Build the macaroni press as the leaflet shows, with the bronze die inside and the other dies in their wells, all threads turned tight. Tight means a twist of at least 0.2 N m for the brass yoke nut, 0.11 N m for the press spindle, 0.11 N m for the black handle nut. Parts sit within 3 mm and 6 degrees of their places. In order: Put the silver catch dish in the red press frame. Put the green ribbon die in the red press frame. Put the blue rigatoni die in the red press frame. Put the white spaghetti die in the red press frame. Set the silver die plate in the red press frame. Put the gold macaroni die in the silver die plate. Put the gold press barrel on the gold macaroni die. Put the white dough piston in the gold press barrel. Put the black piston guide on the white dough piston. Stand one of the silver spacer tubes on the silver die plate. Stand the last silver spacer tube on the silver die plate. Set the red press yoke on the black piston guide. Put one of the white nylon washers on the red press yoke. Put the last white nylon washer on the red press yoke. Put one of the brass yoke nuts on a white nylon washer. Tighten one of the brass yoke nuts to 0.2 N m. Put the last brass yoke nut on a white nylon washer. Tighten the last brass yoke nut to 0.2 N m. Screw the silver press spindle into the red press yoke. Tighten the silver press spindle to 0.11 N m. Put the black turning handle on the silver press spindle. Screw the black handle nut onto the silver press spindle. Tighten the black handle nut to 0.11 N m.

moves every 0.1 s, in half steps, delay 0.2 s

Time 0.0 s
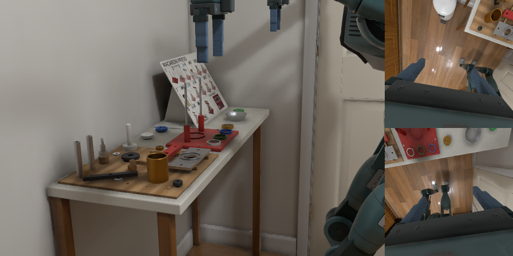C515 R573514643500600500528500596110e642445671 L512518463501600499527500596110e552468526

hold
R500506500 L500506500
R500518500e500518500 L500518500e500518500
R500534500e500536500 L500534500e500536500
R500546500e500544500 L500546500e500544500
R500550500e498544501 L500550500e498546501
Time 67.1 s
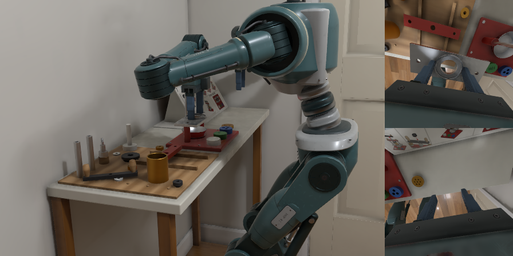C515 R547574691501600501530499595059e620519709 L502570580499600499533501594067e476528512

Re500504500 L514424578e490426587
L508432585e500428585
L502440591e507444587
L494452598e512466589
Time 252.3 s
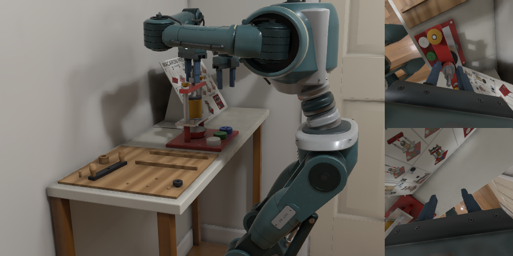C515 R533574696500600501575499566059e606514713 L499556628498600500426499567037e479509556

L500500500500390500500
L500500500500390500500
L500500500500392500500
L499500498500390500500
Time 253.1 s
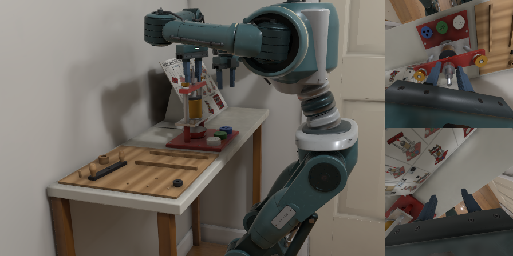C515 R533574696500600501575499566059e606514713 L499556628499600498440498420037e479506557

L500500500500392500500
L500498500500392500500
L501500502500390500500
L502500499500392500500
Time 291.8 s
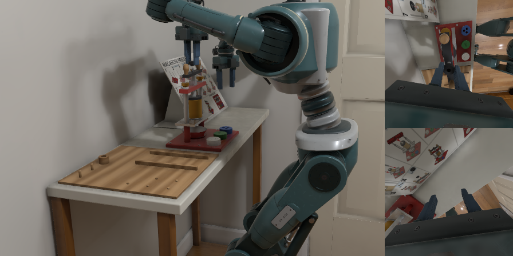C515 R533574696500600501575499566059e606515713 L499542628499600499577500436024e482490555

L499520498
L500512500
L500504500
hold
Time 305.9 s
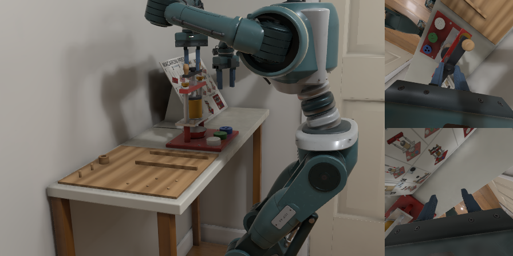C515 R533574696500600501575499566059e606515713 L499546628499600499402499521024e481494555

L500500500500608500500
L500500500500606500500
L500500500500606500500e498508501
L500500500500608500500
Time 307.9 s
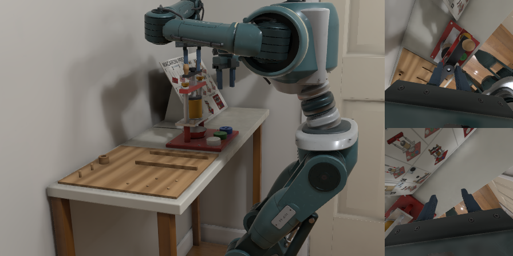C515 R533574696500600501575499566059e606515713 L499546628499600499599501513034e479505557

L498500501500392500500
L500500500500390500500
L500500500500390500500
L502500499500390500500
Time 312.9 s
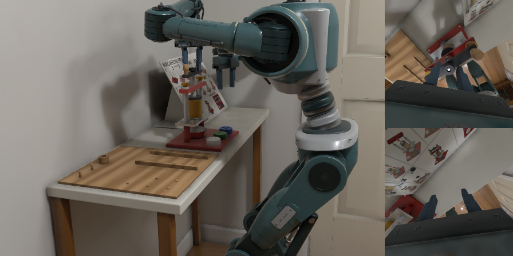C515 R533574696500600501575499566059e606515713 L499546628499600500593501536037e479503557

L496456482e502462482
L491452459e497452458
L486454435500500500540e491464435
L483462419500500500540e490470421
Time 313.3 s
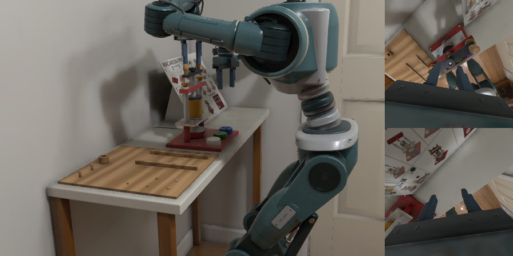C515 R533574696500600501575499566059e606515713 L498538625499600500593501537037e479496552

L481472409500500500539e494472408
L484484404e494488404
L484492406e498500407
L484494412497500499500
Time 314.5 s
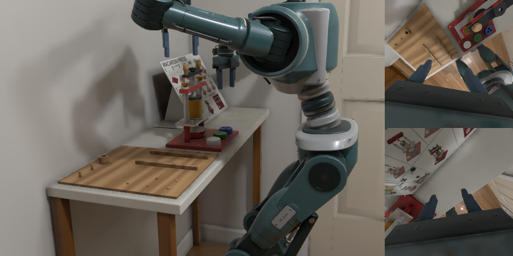C515 R533574696500600501575499566059e606515713 L492529585499600500593501537080e478493514

hold
hold
hold
hold
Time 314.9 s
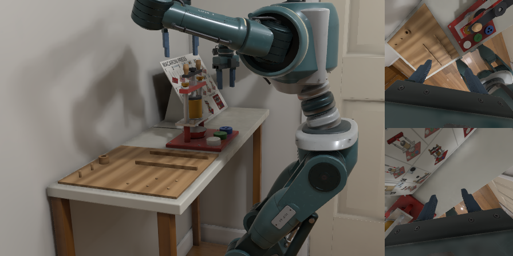C515 R533574696500600501575499566059e606515713 L492529585499600499593501537080e478493514

hold
hold
hold
hold
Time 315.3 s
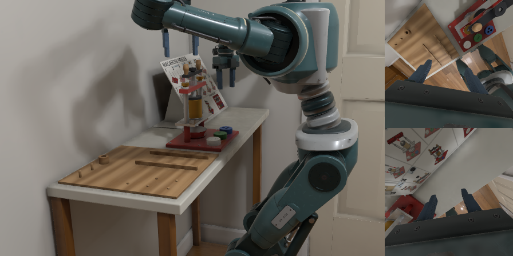C515 R533574696500600501575499566059e606515713 L492529585499600499593501537080e478493514

done
